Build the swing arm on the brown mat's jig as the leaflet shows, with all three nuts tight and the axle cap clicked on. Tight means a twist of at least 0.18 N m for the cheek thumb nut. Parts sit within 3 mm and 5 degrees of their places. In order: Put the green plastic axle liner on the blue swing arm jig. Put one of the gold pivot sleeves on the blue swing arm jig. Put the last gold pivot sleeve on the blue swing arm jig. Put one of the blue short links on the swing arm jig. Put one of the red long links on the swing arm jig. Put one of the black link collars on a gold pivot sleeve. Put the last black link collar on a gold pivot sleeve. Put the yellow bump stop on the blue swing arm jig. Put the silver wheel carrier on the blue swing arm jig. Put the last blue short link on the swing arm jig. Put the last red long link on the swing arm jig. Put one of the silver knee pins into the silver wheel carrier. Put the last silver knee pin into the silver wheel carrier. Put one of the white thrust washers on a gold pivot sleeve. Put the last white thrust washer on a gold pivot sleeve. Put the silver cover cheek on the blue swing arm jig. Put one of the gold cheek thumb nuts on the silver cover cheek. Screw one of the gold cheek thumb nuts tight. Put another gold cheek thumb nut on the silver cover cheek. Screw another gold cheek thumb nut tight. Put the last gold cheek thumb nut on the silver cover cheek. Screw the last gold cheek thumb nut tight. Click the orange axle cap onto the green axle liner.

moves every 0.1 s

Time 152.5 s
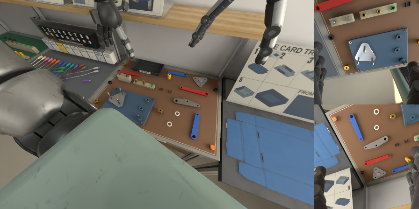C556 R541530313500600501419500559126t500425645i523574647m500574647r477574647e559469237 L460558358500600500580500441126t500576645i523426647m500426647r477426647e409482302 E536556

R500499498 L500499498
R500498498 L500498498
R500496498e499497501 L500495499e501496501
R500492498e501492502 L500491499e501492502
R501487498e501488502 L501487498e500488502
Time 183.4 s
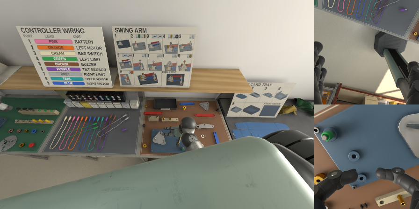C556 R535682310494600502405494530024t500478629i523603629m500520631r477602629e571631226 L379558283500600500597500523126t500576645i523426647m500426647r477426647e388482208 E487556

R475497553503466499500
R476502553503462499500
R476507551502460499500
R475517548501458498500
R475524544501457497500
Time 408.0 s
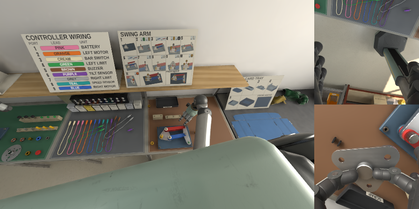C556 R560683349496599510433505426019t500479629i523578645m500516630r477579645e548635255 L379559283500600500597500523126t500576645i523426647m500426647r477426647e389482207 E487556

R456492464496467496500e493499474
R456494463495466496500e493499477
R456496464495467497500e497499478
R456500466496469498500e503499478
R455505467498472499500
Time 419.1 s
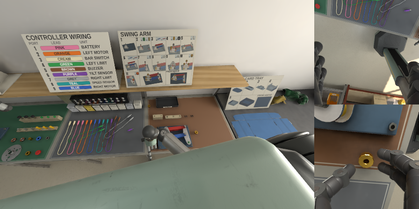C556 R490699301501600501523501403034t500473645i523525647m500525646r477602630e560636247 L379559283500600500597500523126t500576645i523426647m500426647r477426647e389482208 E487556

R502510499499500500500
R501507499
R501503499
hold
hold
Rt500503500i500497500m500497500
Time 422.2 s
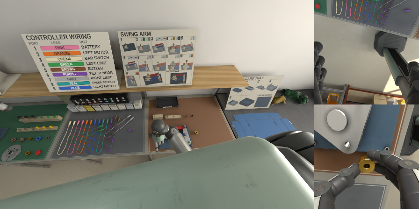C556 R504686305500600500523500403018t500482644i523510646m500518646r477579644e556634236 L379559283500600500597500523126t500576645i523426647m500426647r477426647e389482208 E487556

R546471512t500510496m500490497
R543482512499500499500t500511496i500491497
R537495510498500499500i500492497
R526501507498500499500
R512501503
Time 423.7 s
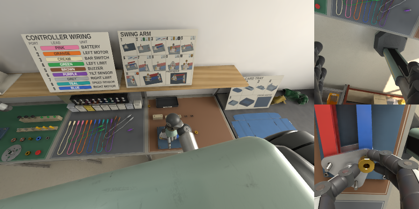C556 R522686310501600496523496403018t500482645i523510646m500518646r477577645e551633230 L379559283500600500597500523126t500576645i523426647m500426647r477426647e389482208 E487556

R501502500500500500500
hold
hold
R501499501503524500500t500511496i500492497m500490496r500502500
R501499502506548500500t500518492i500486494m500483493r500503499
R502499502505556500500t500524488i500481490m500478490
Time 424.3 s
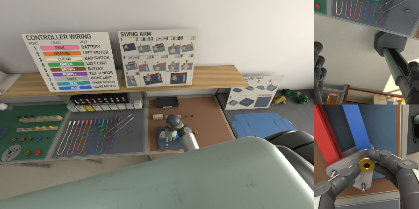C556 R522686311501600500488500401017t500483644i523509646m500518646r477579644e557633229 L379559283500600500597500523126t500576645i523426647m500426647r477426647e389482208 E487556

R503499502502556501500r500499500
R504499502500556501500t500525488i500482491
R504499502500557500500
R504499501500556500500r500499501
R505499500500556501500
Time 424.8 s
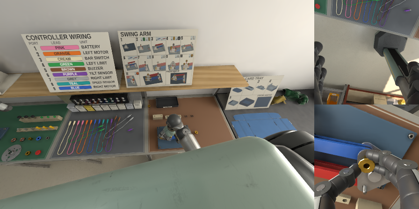C556 R524686312500600501407501462016t500483644i523508646m500517646r477578644e565633231 L379559283500600500597500523126t500576645i523426647m500426647r477426647e389482208 E487556

R505499499501556500500
R504499498500556500500
R504499498500556500500
R504499497500556500500
R503499496500557500500
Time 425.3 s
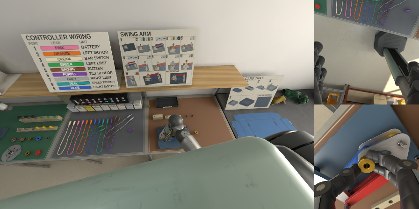C556 R525686312500600501422500563016t500483644i523508646m500517646r477578645e572633234 L379559283500600500597500523126t500576645i523426647m500426647r477426647e388482208 E487556

R502499496500557500500e515499511
R501499496500556500500e515499512
R501499495500556500500e513499512
R500499496500557500500e512499513
R499499496500556500500e510499514
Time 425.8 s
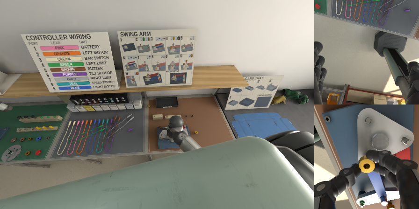C556 R526686310500600501518499598016t500483644i523508646m500517646r477578645e579632239 L379559283500600500597500523126t500576645i523426647m500426647r477426647e388482208 E487556

R498499496500556501500e509499515
R498499497500557501500e508499517
R497499498500556500500
R497499498500556500500
R497499499500556500500
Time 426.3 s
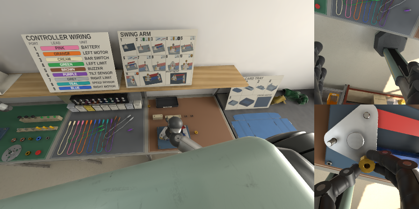C556 R524686309500600501595499532016t500484644i523509646m500517646r477578645e584632248 L379559283500600500597500523126t500576645i523426647m500426647r477426647e388482208 E487556

R497499500500557500500
R497499500500557500500
R498499501500552501500
R499499501500532501500
R500499500
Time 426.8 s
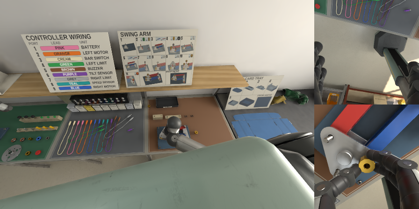C556 R523687309500600501583501444016t500484644i523509646m500517646r477578645e585631257 L379559283500600500597500523126t500576645i523426647m500426647r477426647e388482208 E487556

hold
R501499499500500500500
Rt500522489i500484493
Rt500518492i500488495m500483493r500499500
Rt500515494i500490496m500486495
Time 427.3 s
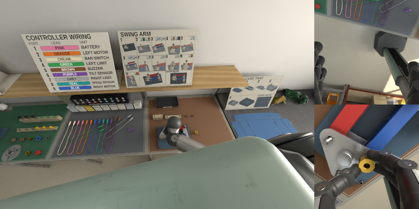C556 R523686309500600501582500443016t500483644i523509646m500517646r477577645e585631257 L379559283500600500597500523126t500576645i523426647m500426647r477426647e388482208 E487556

Rt500505498i500496498m500495498r500501500
R501499499500495500500t500500499i500500499m500501500r500501500
R502498498500476500500t500500499
R504496497500455501500t500500499i500500499
R505496498500446501500t500500499i500500499m500500499
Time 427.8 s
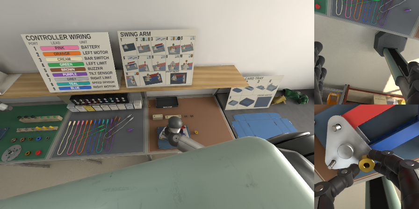C556 R524686308500600501599500485021t500480644i523512646m500519646r477578645e585631253 L379559283500600500597500523126t500576645i523426647m500426647r477426647e388482207 E487556

R505498499500444500500t500498500i500501500m500503500
R505499500500443500500t500496500i500506500m500506500r500508496
R505500501500443500500t500495501i500511501m500505501r500514492
R504500502501443500500i500510500m500502501r500519488
R503499502501444500500t500499500i500505500r500513491e494501487
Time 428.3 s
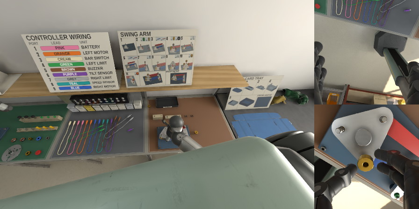C556 R526685309500600501561499579030t500476645i523522646m500524646r477593636e582632244 L379559283500600500597500523126t500576645i523426647m500426647r477426647e388482208 E487556

R503499502500444500500m500498500r500511492
R503500503500443500500t500501500r500507495
R501500503500444500500
R500499503500444500500r500502498
R500499503500444500500
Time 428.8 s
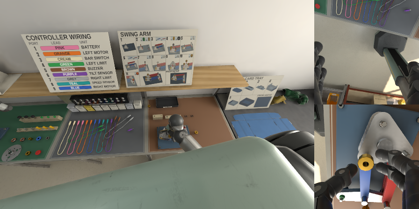C556 R526685311501600500460500592028t500477645i523522646m500522646r477601631e576633238 L379559283500600500597500523126t500576645i523426647m500426647r477426647e388482208 E487556

R499500503500443501500
R498500502500444501500
R498500501501444500500r500503497
R498500500501444500500
R497499500500444500500e490501497
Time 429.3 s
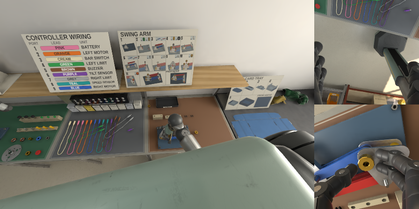C556 R524685312500600501400500508028t500477645i523522646m500522646r477601631e569633233 L379559283500600500597500523126t500576645i523426647m500426647r477426647e388482208 E487556

R497499499500443500500
R497499499500445500500
R498500498500444500500
R498500497500444500500
R499499496500443500500
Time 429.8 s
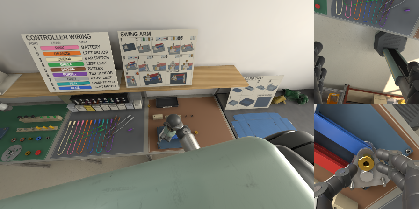C556 R522685312500600500444500417028t500477645i523522646m500522646r477601631e562633230 L379559283500600500597500523126t500576645i523426647m500426647r477426647e388482208 E487556

R499499496501444500500
R500501495501444500500
R501502495500449500500
R501501497499468500500
R501500499500488500500
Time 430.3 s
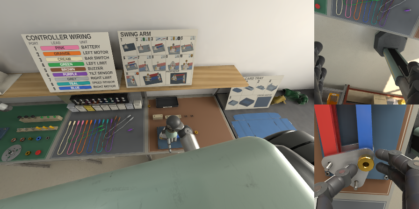C556 R522686310500600501523501403028t500477645i523522646m500522646r477601631e555633228 L379559283500600500597500523126t500576645i523426647m500426647r477426647e389482208 E487556

hold
hold
R502499499500501500500t500501500i500499500m500499500r500502498
Rt500505500i500496500m500495500
R501499499500501500500
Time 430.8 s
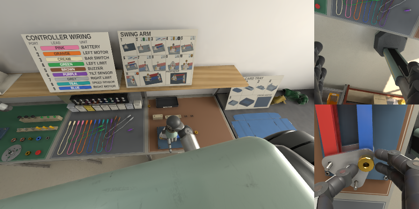C556 R522686310500600501523501403023t500479645i523520646m500520646r477600632e556633228 L379559283500600500597500523126t500576645i523426647m500426647r477426647e388482208 E487556

Rt500505500i500496500m500495500
R501500500500501500500t500499500i500496500m500495500
Rt500499500i500496500m500498500
Ri500496500m500501500
R501500500500505500500i500496500
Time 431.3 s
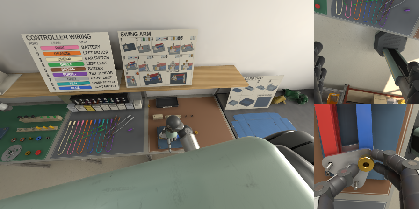C556 R522686310500600501521501402021t500479645i523514646m500518647r477600632e556633228 L379559283500600500597500523126t500576645i523426647m500426647r477426647e389482208 E487556

R501500501500525501500i500496500
R501499503500545501500i500496500
R502499503500554500500i500495500m500499500
R502500503500556500500t500506498i500497498m500495498r500502498
R502500503501556500500t500516494i500490495m500487495r500499500
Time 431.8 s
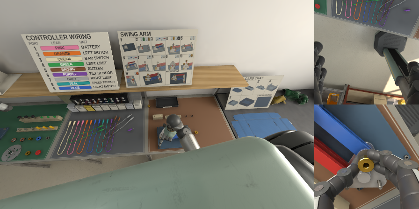C556 R522686312500600501438501421019t500480645i523510646m500518646r477599632e561633230 L379559283500600500597500523126t500576645i523426647m500426647r477426647e388482208 E487556

R503499503501556500500t500525489i500484492m500480492r500497503
R504499502500556501500t500525487i500483491m500479491r500495504e515500506
R505499501500556501500t500524488i500482492r500495504e514500506
R505498500500556500500r500495504e513500506
R505498500500556500500r500496503
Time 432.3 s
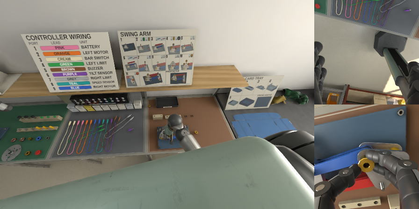C556 R524686312500600501401500516016t500483644i523508645m500517646r477592638e569633233 L379559283500600500597500523126t500576645i523426647m500426647r477426647e388482208 E487556

R505499499500557500500i500483491r500497502
R504499498500556500500
R504499498500556500500
R504498497500556500500r500498501
R503498497500556500500
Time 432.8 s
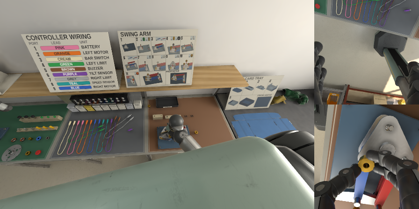C556 R526686311500600501466499594016t500483644i523508645m500516646r477588640e575633236 L379559283500600500597500523126t500576645i523426647m500426647r477426647e388482208 E487556

R502499496500556500500r500497502
R502499496500556500500r500496502
R501498496500556500500
R500498496500556500500
R499499497500556500500r500497501e510499519
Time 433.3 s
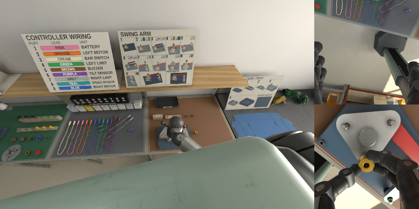C556 R526686309500600501566499575016t500483644i523508645m500516646r477584643e582632243 L379559283500600500597500523126t500576645i523426647m500426647r477426647e389482208 E487556

R499499497500557500500
R499498497500556501500r500496502
R498499498500555501500r500496502
R498499499499556500500
R498498500499556500500
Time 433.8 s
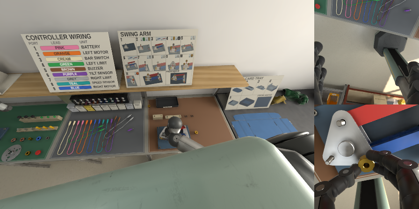C556 R524686309500600501598500479016t500483644i523508645m500516646r477578645e585631252 L379559283500600500597500523126t500576645i523426647m500426647r477426647e389482208 E487556

R498499500500552500500
R499499500500533500500
hold
hold
Rt500519492i500488494m500483494r500498500
Rt500513495i500491496m500488496r500499500
